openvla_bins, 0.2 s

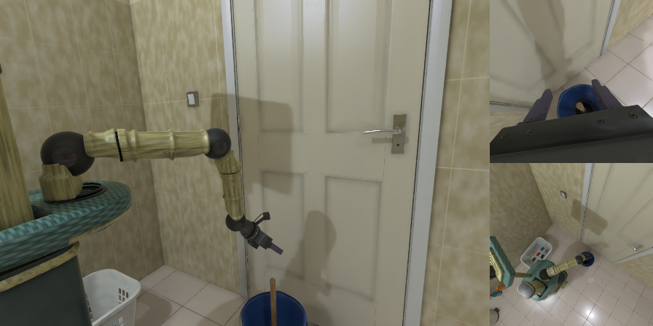R 117 340 1082, 67 57 47, 47 17 -87, 75. Camera 1143, -5 -98 -21

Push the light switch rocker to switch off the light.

127 118 123 128 128 128 175
